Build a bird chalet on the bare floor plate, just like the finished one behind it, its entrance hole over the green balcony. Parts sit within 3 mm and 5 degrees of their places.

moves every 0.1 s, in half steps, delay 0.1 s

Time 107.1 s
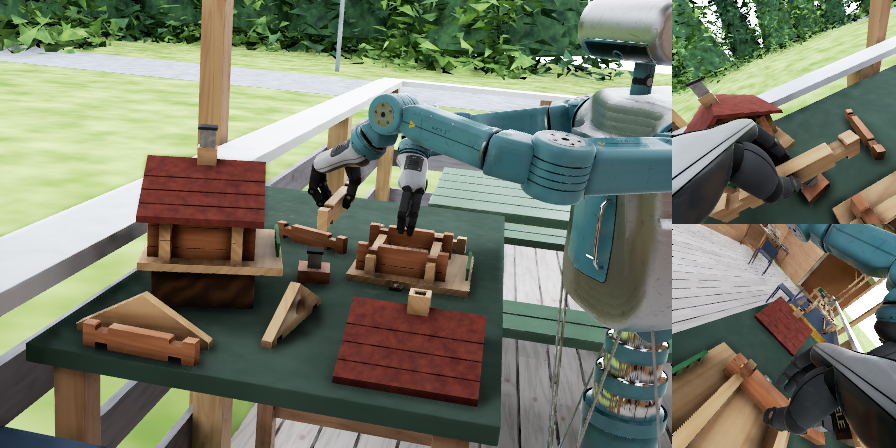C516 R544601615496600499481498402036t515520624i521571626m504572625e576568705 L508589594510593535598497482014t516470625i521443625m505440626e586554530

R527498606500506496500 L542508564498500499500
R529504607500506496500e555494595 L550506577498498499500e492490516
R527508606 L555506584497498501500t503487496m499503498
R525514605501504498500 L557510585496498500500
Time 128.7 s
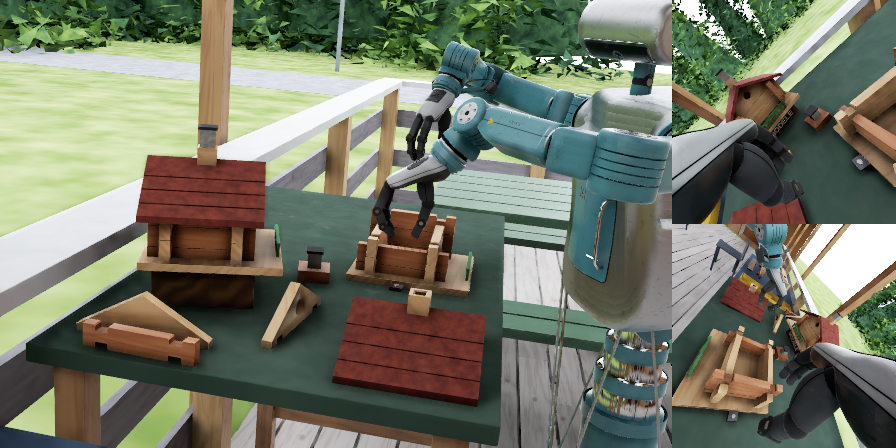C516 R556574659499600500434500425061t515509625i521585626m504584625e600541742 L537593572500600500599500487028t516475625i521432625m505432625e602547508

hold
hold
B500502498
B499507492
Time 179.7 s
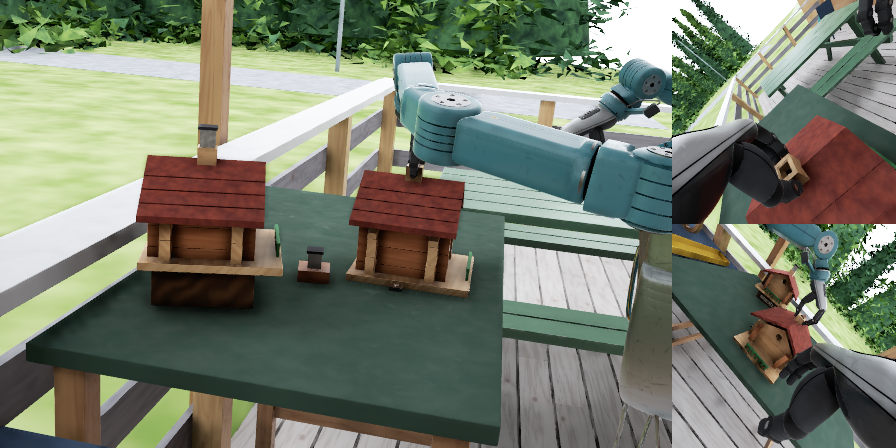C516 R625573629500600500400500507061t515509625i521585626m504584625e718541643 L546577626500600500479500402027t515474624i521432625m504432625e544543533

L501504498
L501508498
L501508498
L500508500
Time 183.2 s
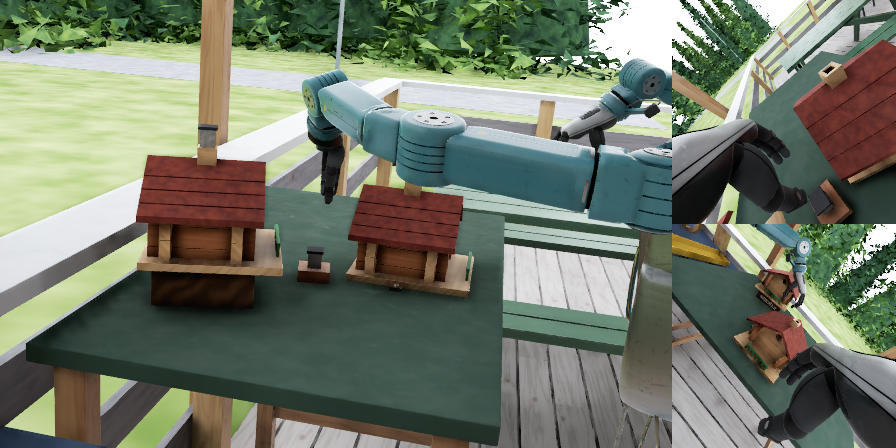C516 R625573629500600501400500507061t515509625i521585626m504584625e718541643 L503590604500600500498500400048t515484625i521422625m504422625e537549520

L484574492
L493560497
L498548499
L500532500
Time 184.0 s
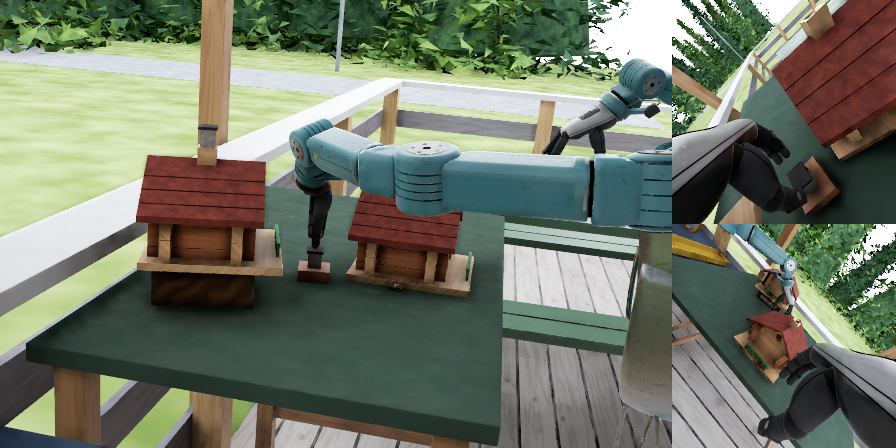C516 R625573629500600500400500507061t515509625i521585626m504584625e718541643 L500608602499600500498500400048t515484625i521422625m504422625e537559520

L500508500
L500518500
L500528500
L500534500
L500530500
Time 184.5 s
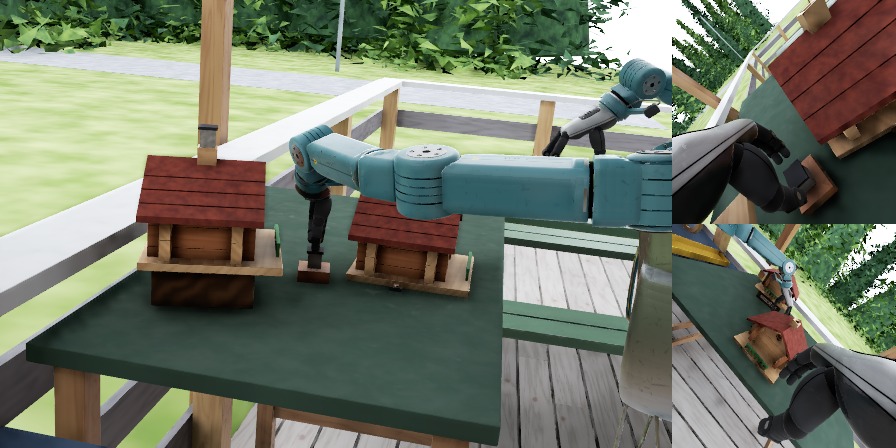C516 R625573629500600500400500507061t515509625i521585626m504584625e718541643 L500612602499600500498500400048t515484625i521422625m504422625e538561520

L500526500t500495500i500503500m500503500
L499516502t500493500i500505500m500505500
L500510500i500505500m500505500
Lt500495500i500505500m500505500
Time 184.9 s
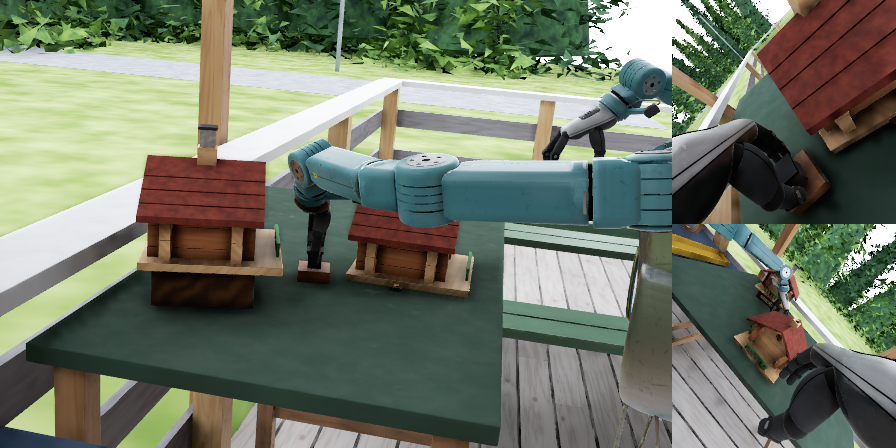C516 R625573629500600500400500507061t515509625i521585626m504584625e718541643 L500617603499600500498500400041t515481625i521425625m504424625e538564521

L500502500t500495500i500505500m500505500
Lt500495500i500505500m500505500
Lt500495500i500505500m500505500
Lt500495500i500505500m500505500
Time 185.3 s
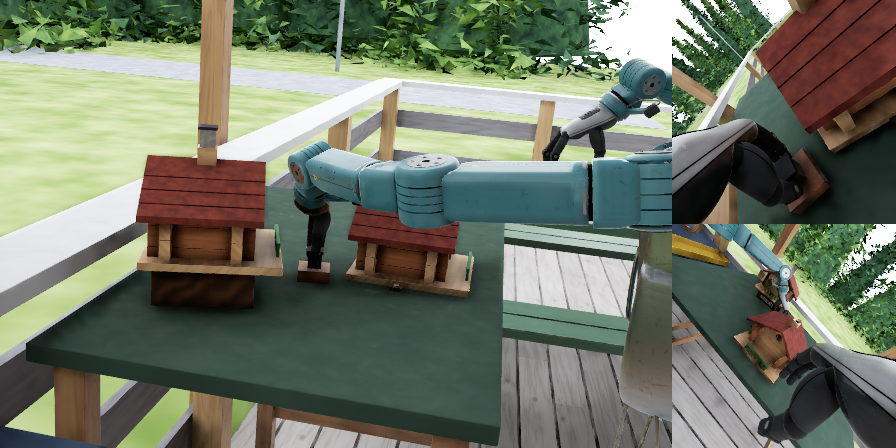C516 R625573629500600500400500507061t515509625i521585626m504584625e718541643 L500618603499600500498500400029t515475625i521431625m504430625e538564521

Lt500495500i500505500m500505500
Lt500499500i500501500m500501500
Lt500494498i500503499m500501499
Lt501489497i499506498m500502498
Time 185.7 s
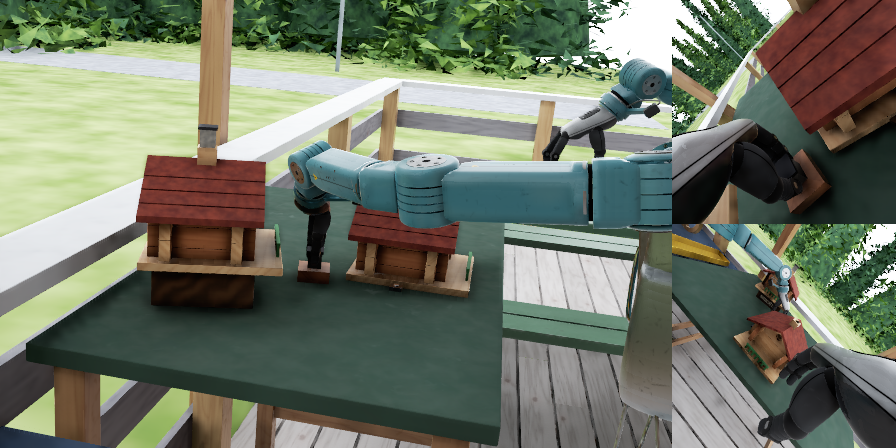C516 R625573629500600500400500507061t515509625i521585626m504584625e718541643 L500618603499600500498500400024t515473625i521434626m504434626e538564521

Lt501487496i499508497m500504498
L500498500
L500484500i500508498m500505499
L500466500
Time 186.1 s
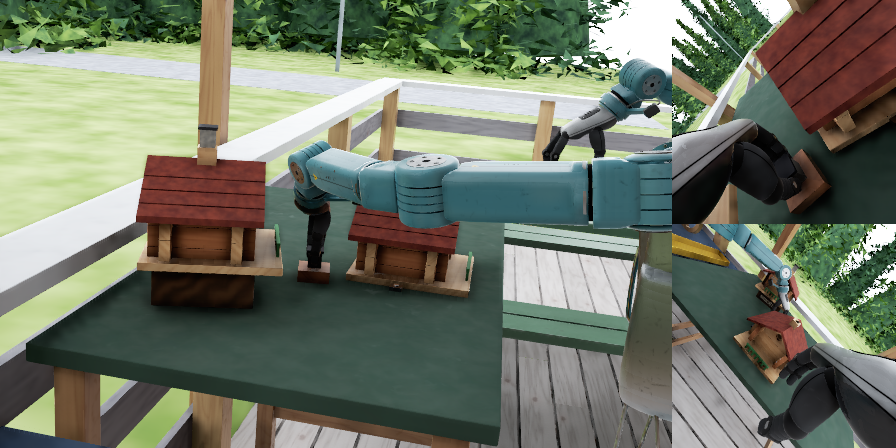C516 R625573629500600500400500507061t515509625i521585626m504584625e718541643 L500618603499600500498500400021t515471624i521434625m504434625e538564521

L502442501t501488497e493466492
L505422503e493456492
L517410506e493454497
L527404513501504498500e498454499
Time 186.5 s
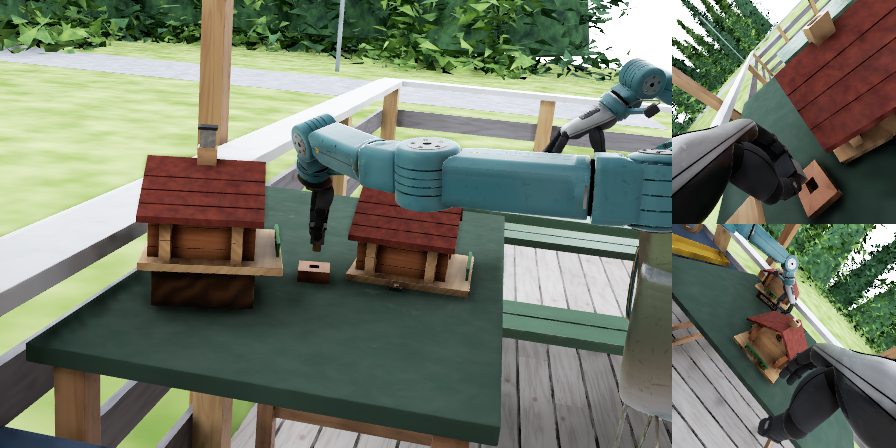C516 R625573629500600500400500507061t515509625i521585626m504584625e718541643 L501604603499600500499500400021t515471624i521435625m504434625e537558520

L540406519500506500500
L551412524498506499500
L560418528500508500500
L567426532500510500500
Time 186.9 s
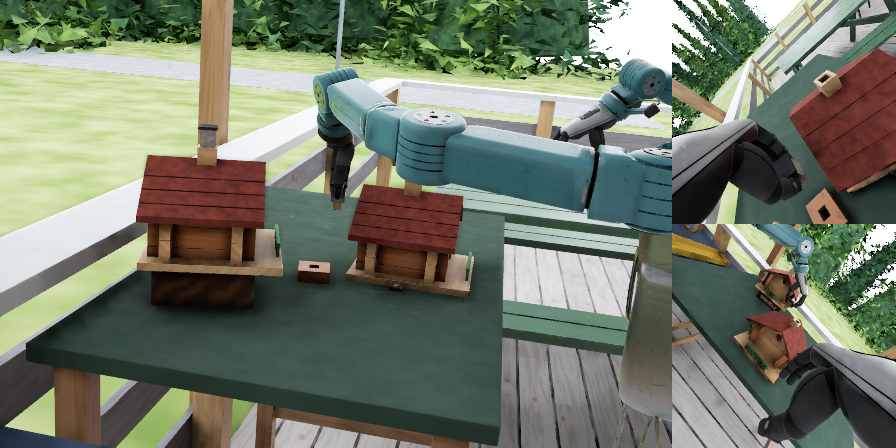C516 R625573629500600500400500507061t515509625i521585626m504584625e718541643 L510584607500600500494500400021t515471624i521435625m504434625e537548520

L574436535498510499500
L579444540498510499500
L582452541500510500500e521466530
L585460540500512500500
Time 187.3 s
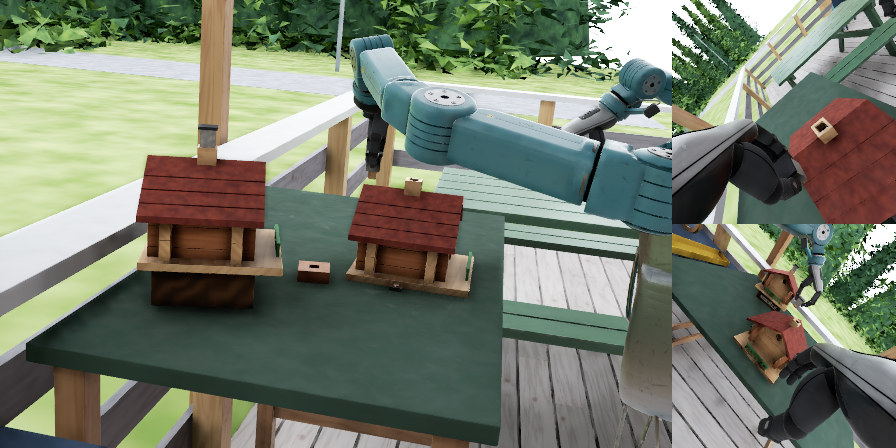C516 R625573629500600500400500507061t515509625i521585626m504584625e718541643 L526570616499600499487499401021t515471624i521435625m504434625e540541526

L581474539501510498500
L572492534501510498500
L552510527
L533522515500504500500
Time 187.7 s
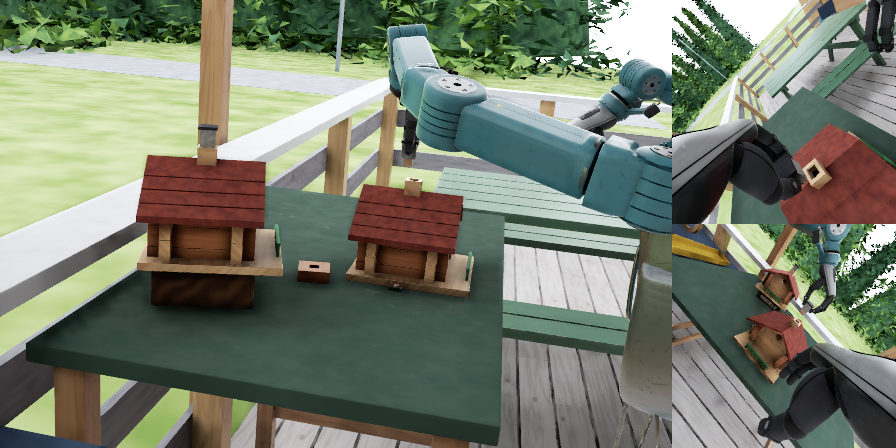C516 R625573629500600500400500507061t515509625i521585626m504584625e718541643 L543566624500600499479499402021t515471624i521435625m504434625e545537532

L513524506
L504518502
L500510500
hold
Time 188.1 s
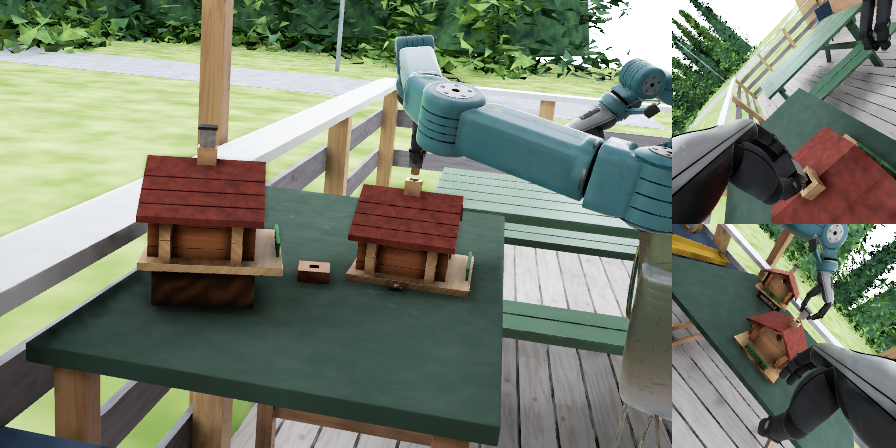C516 R625573629500600500400500507061t515509625i521585626m504584625e718541643 L546570625500600499478499402021t515471624i521435625m504434625e545540534

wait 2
L498502499
L498506499
L500510500
L500512500502500501500
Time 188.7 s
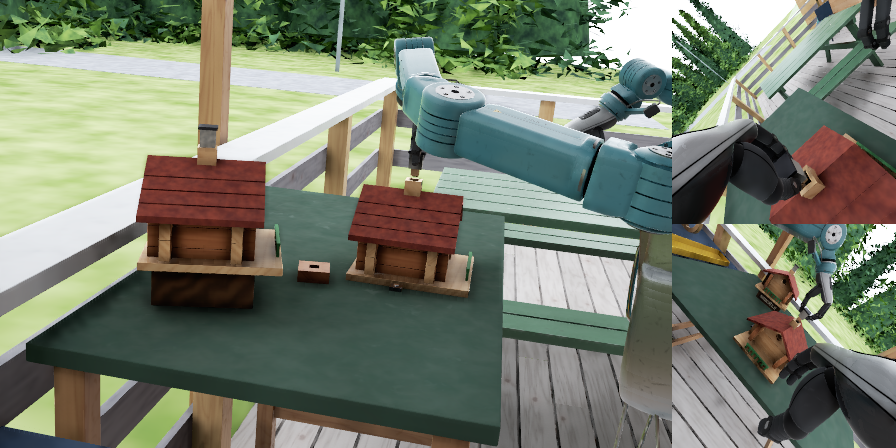C516 R625573629500600500400500507061t515509625i521585626m504584625e718541643 L546571625500600499478499402021t515471624i521435625m504434625e545540533

L500510500
L498510499
L500510500
L500510500
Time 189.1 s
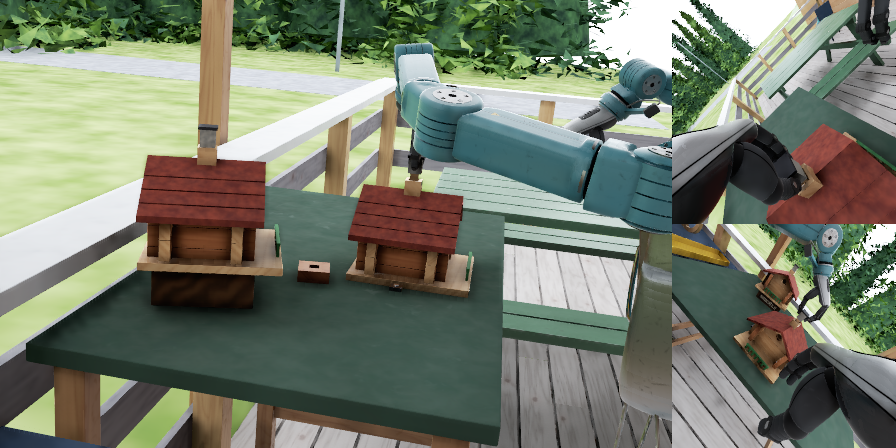C516 R625573629500600500400500507061t515509625i521585626m504584625e718541643 L546574625499600500478500402021t515471624i521435625m504434625e544542532

L500512500
L500512500
L501510498
L501510498
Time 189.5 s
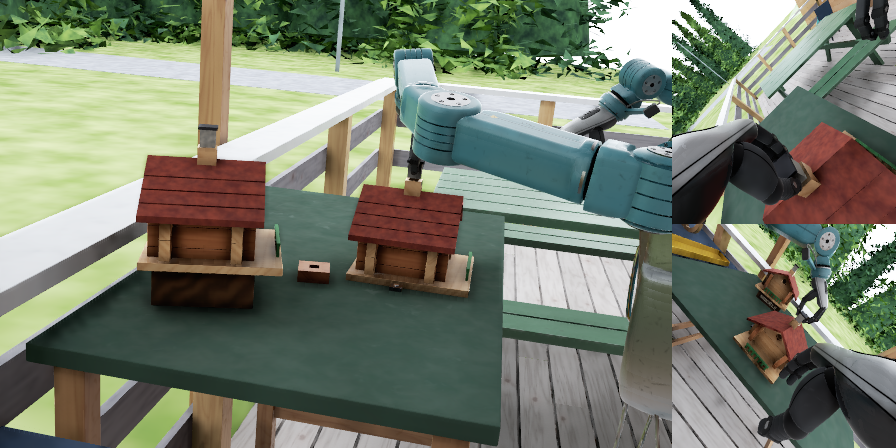C516 R625573629500600500400500507061t515509625i521585626m504584625e718541643 L546576625499600500478500402021t515471624i521435625m504434625e544543532

L498508499
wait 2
Lt500491498i500506499m500504499
L500502500t500497500i500502500m500501500
L500500500t500501500i500499500m500499500
Lt500501500i500499500m500499500
L498498499t500502500i500498500m500498500
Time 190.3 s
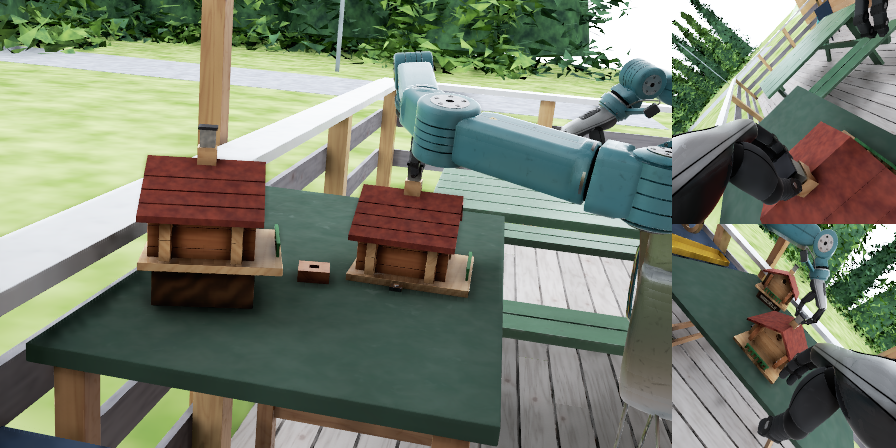C516 R625573629500600500400500507061t515509625i521585626m504584625e718541643 L546577625499600500478500402023t515472625i521434626m504434626e544543532

L500494500t500502500i500498500m500498500
L500482500t500506500i500494500m500494500
L502470501t500502500i500499500m500499500e505478503
L504450500t500506500i500495500m500495500
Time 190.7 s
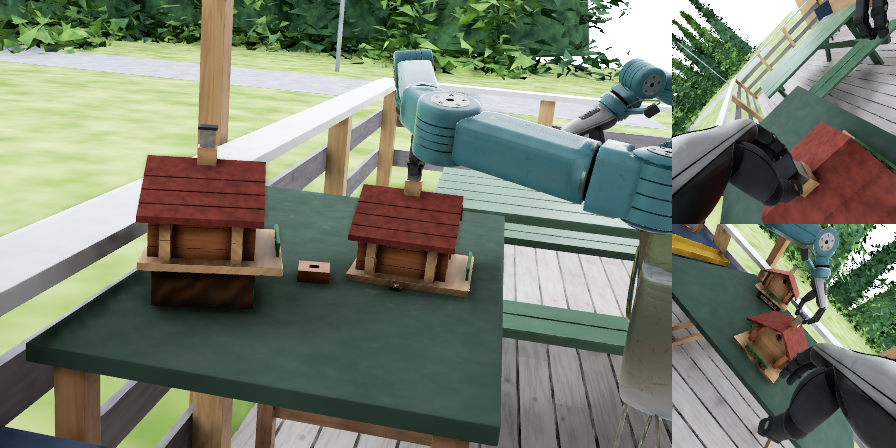C516 R625573629500600500400500507061t515509625i521585626m504584625e718541643 L546575625499600500478500402029t515475625i521430626m504430626e544543532

L511434496t500510500i500490500m500491500
L535432492t500515500i500485500m500485500
L560438486t500517500i500483500m500483500
L577452481t501513499
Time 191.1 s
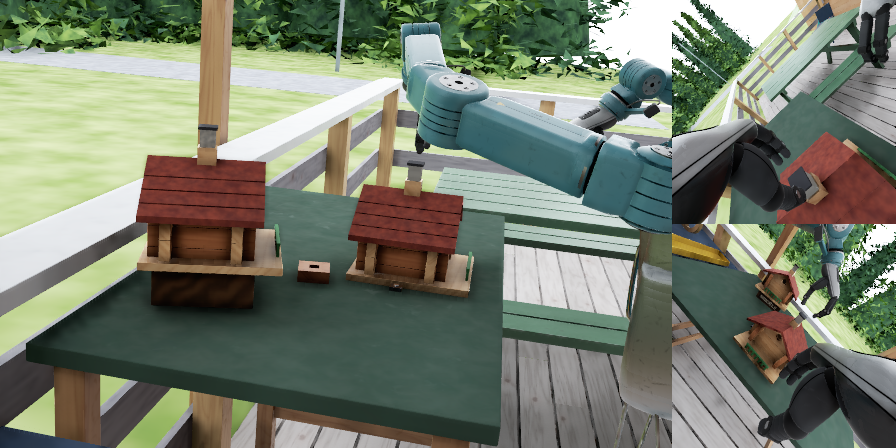C516 R625573629500600500400500507061t515509625i521585626m504584625e718541643 L549563624499600500478500402050t515485625i521420626m504420626e546536533

L584468478e499470484
L578482480
L570488482t500501500
L557492487
